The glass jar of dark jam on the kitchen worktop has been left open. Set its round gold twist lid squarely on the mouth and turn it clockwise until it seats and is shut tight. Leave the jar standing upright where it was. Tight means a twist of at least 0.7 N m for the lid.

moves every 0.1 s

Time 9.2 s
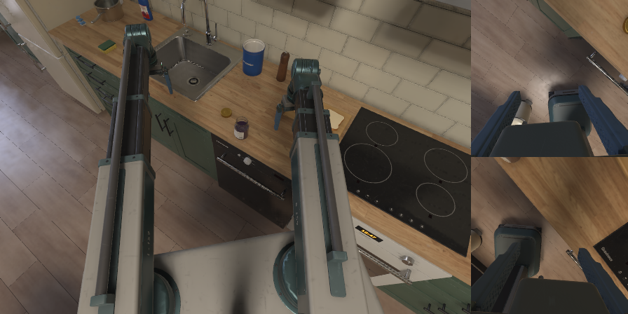C559 R549678385500600500599500515080e546615361 L425678429500600500599500515080e428615404

R500498499 L500498499
R500498500501497504500 L506498503502503499500
R500498503502493510500 L516498508505507497500
R502494508506488517500 L531497516510513495500
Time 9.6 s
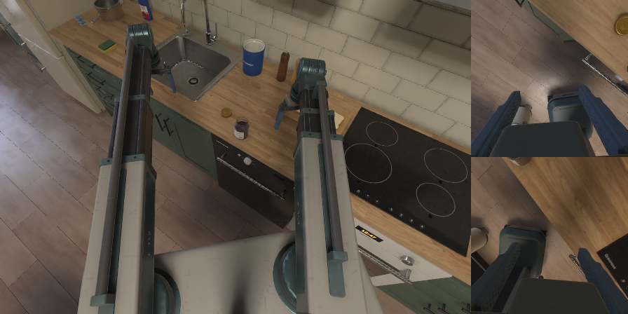C559 R549677387490599502597510522080e550615361 L430678432503600505600496508080e430615404

R505488513512483525500 L544494524514520493500
R510478517519480528500 L553491528517523492500
R515469521525481527500 L557488528519523492500
R521461522531483524500 L558484526521523493500
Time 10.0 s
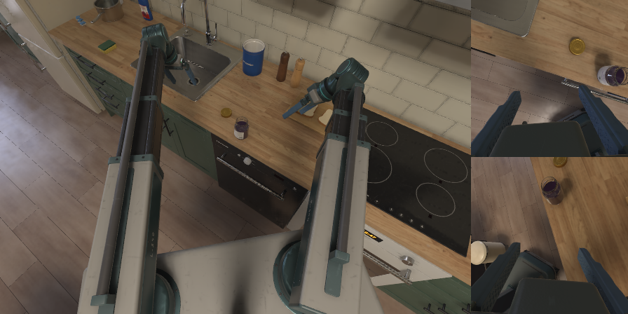C559 R554668395450584522578532554080e572615358 L453674444520595526595488473080e440615403

R528454521535486520500 L557481525522522494500
R534450518537490515500 L556478523522520494500
R537450515536494511500 L555475520523519495500
R532457510530497507500 L546476516520515496500
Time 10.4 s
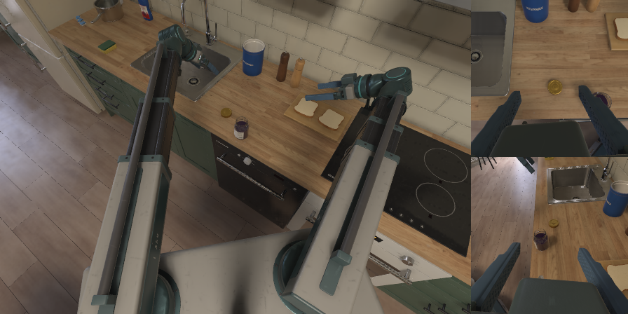C559 R569648402432553550564511576080e595615351 L477666453537581546582495443080e451615400

R524468505522499504500 L533480510515510497500
R513480502513500502500 L518487506509506498500
R505490500 L506493501
L501497499502501500500
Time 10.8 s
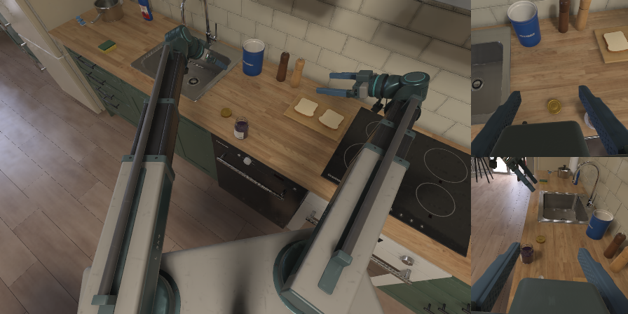C559 R574642404430542558564500577080e602615348 L484662456542575551578500437080e456615398

L499498498501500500500
L499498498
L499498499
hold
R499501498 L499501499
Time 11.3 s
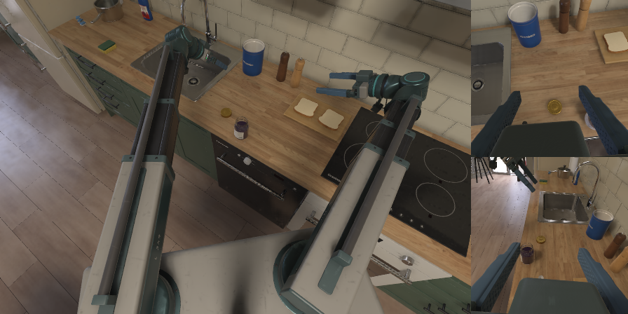C559 R574642404430542558564500577080e602615348 L484662456542575552578500437080e456615398

R499505498e500507500 L499505498e500507500
R499510498e500512501 L499510498e500512500
R499514499e500516501 L500514499e500516501
R499518499e500519501 L500519499e501519502
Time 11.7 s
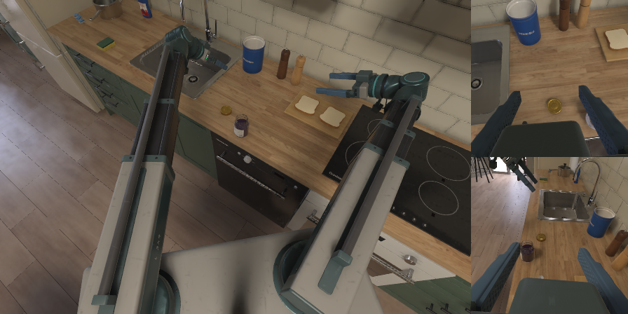C559 R574642404430542558564500577080e602614348 L484662456542575552578500437080e456614398

R499522499e500522501 L499523499e501522502
R500526499e500523502 L499526499e501523503
R500526499e500522502 L499526499e502522503
R499525498e500522501 L500525498e501522502
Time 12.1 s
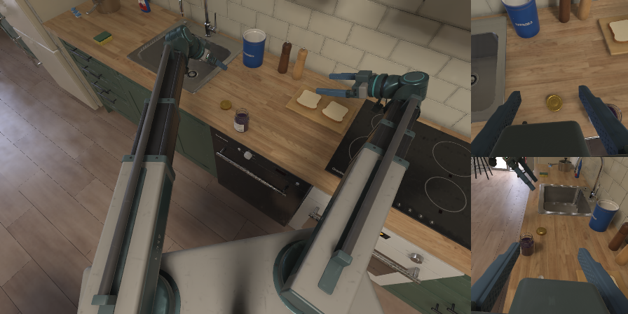C559 R574643404431544557564500577080e602614348 L484663456541576551578500437080e456614399

R499524498e499522501 L500525498e501522501
R499523498e500522501 L499524498e500522501
R500523499e500522501 L499524499e500522501
R500523499e500522501 L499524499e500522501
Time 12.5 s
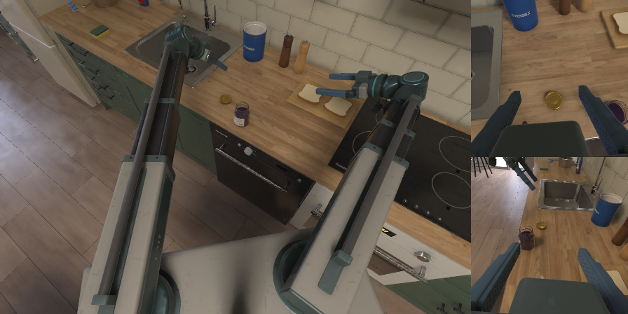C559 R574643404431544557564500577080e602614348 L484663456541576551578500437080e457614399

R499524499e500522501 L500525499e501522502
R499524498e500522501 L500525499e501522502
R499524498e500522501 L499525499e500522501
R500524499e500522501 L499525499e500522501
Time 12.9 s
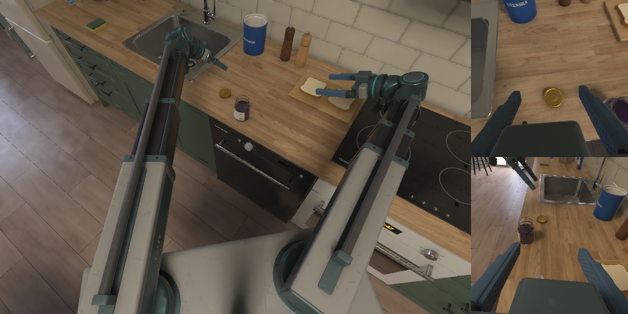C559 R574643403431544557564500577080e602614348 L484663456541576551578500437080e457614399

R499523499e500522501 L499524499e500522501
R499523499e500522501 L500524498e500522500
R499522499e500522501 L499524498e500522500
R500523499e500522501 L499524499e500522501
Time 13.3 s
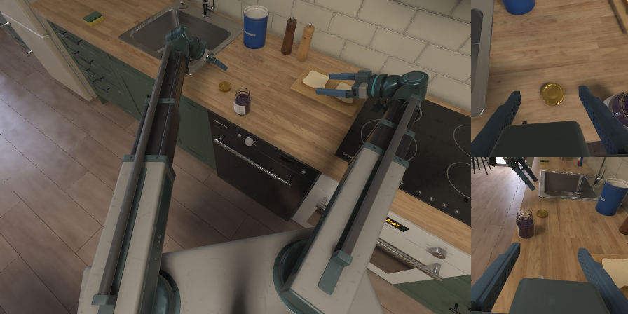C559 R574643404431544557564500577080e602614348 L484663456541576551578500437080e457614399

R500523498e501522501 L499523499e500522501
R499524498e500522501 L500525499e501522501
R499523499e500522501 L499524499e500522501
R499522499e500522501 L499524499e500522501
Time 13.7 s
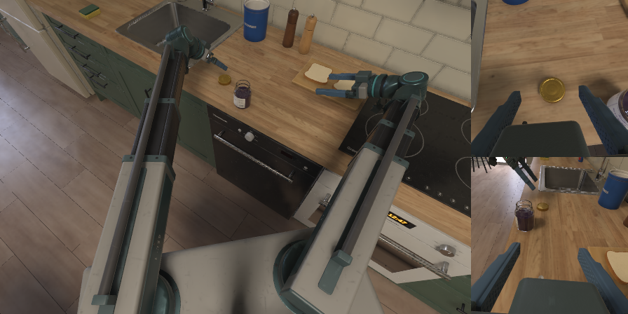C559 R574643404431544557564500577080e602614348 L484663456541576551578500437080e457614399

R500522499e501522501 L499523499e500522500
R500522499e501522501 L500523499e500522500
R499520499e501522500 L500521499e500522499
R499516499e501521500 L500517499e499521498
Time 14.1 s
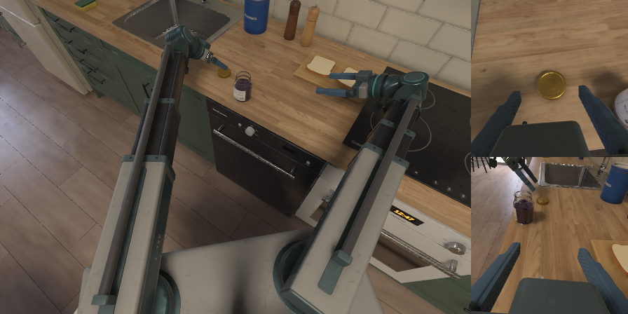C559 R574642404430543558564500577080e602614348 L484662456542575551578500437080e456614398

R499511498e501515500 L499512498e499515499
R500505498e501508500 L499506498e499508500
hold
R499498499
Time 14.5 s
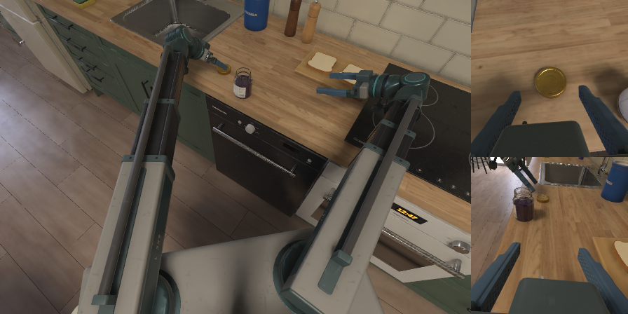C559 R574642403430542558564500577080e603615348 L484662456542575552578500437080e456615398

hold
hold
L500499500500500500500
L502501502499500501500
